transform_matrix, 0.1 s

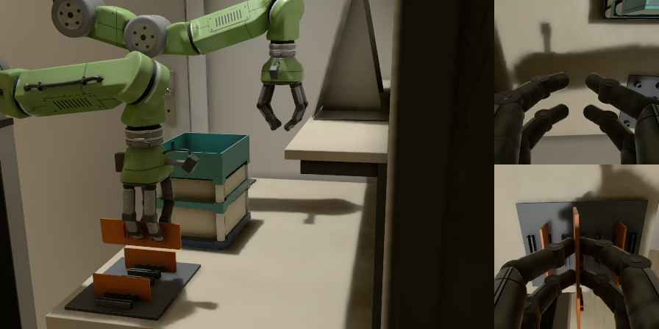R 420 -203 100, 1 0 -100, -3 -100 0, 0, tips 18 -6 146, 18 6 146, -18 6 145, -18 -6 146. L 568 226 210, 0 0 -100, -100 7 0, 15, tips 19 16 146, 18 -15 146, -18 -16 146, -18 16 146. Base. Camera 795 -1053 447, -23 94 -25, 97 23 -2
right matrix: 1.000 -0.027 0.006 0.420 -0.027 -1.000 0.000 -0.203 0.006 0.000 -1.000 0.100; gripper: 0.000; thumb: 0.018 -0.006 0.146; index: 0.018 0.006 0.146; middle: -0.018 0.006 0.145; ring: -0.018 -0.006 0.146
left matrix: -0.075 -0.997 -0.002 0.568 -0.997 0.075 0.001 0.226 -0.001 0.002 -1.000 0.210; gripper: 0.015; thumb: 0.019 0.016 0.146; index: 0.018 -0.015 0.146; middle: -0.018 -0.016 0.146; ring: -0.018 0.016 0.146
base: 0.000 0.000 0.000

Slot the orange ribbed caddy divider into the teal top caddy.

right matrix: 1.000 -0.027 -0.001 0.422 -0.027 -1.000 -0.005 -0.176 -0.001 0.005 -1.000 0.144; thumb: 0.018 0.020 0.130; index: 0.018 -0.030 0.120; middle: -0.018 -0.029 0.121; ring: -0.018 0.030 0.121
left matrix: -0.075 -0.997 -0.002 0.568 -0.997 0.075 0.000 0.226 0.000 0.002 -1.000 0.210; middle: -0.018 -0.016 0.147; ring: -0.018 0.015 0.146
